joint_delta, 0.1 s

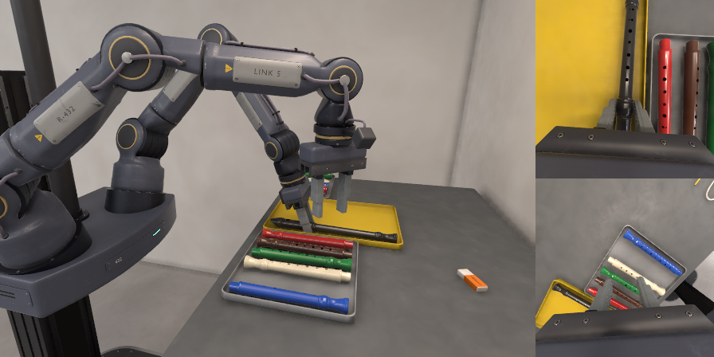R joints -30 62 -22 42 0 84 68, 618 -23 169, 0 0 -100, -77 -64 0, 42. L joints -7 41 -8 102 -39 22 31, 550 194 22, 34 -1 -94, -5 -100 0, 29. Torso joints 523. Camera 661 -582 401, -26 92 -30, 96 28 0

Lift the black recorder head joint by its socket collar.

L501500500500500499500471
